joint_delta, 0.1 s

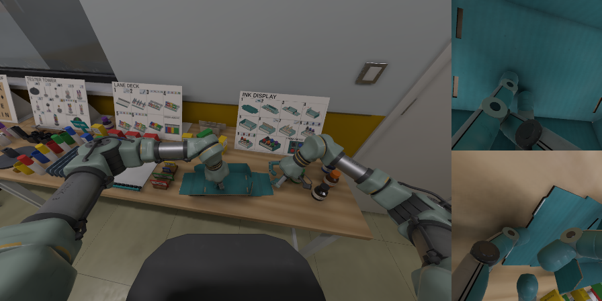R joints 51 48 -55 97 -121 94 101, 487 -207 858, 1 47 -88, 1 88 47, 13, tips 0 -5 149, 17 10 109, -16 10 109. L joints 77 22 -91 106 -140 94 11, 474 18 868, 15 -13 -98, 68 -70 20, 30, tips 0 -34 130, 13 -12 156, -15 -10 155. Torso joints 376. Base. Head 0 44. Camera 104 -3 1415, 72 0 -69, 0 -100 0

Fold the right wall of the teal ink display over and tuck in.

R483502524488538483480487t500505497i500500500m500500501 L483504498492497487500506t500500500i510487501m501501500 B500500500
